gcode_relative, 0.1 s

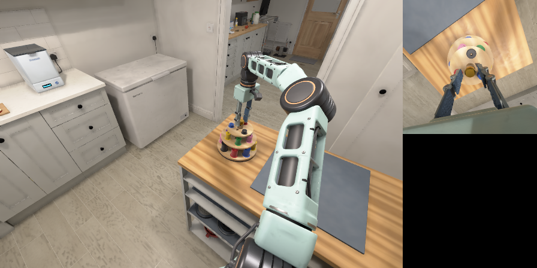R 631 -245 1071, 0 -1 -100, -38 93 -1, 45. Base. Camera 2 114 1581, 73 -18 -65, -24 -97 0

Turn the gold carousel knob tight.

G91 G1 X0.3 Y-0.1 Z4.9
